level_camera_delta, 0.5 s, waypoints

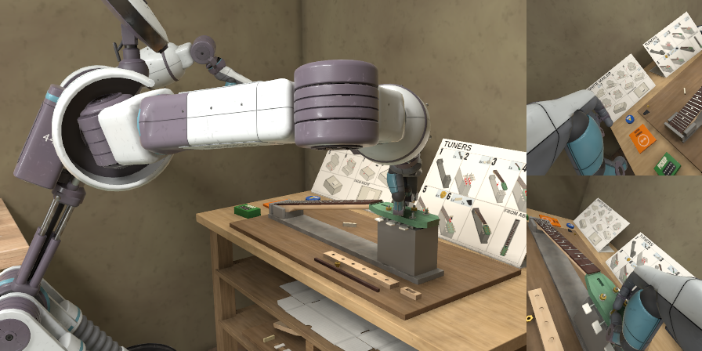R 322 398 1256, 3 100 6, 47 -6 88, 0, tips 24 44 133, 27 72 135, 8 54 85. L -82 215 1881, 1 100 0, -94 0 -35, 42, tips 22 -16 147, 21 -101 148, 9 -55 93. Base. Camera 566, -1 23 97, 100 4 0

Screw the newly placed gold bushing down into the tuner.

R498501498500567499500t500506498i501493497m500501496 L500500500t499499500i500500500m500500499 B500500500
